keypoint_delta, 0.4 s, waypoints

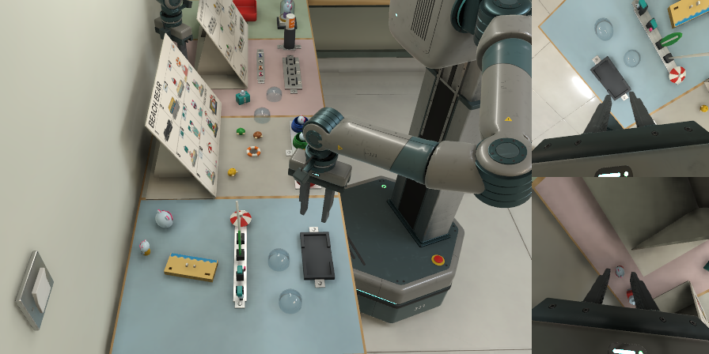R -291 1006 1493, 0 100 -1, 77 -1 -64, 47. L 123 933 787, 0 100 0, -90 0 44, 42. Base. Camera 1061, 1 72 69, 100 -1 0

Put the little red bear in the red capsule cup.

R501519500499499500499500500 L500500500
